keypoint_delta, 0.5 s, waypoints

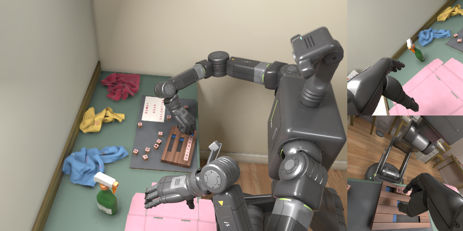R 125 942 866, 2 100 -2, 86 -3 -52, 16, tips 15 25 124, 15 69 125, 7 43 74, -10 40 66, -21 39 59. L 51 738 411, 0 100 0, 98 0 -22, 96, tips 15 12 123, 21 -106 124, 4 -106 125, -13 -107 122, -28 -104 102. Base. Camera 1014, 6 70 71, 100 -8 0

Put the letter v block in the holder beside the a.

R415506515522499515471501491t500500500i500500500m500500500r500500500l500500499 L500500500500500500500500500 B500500500
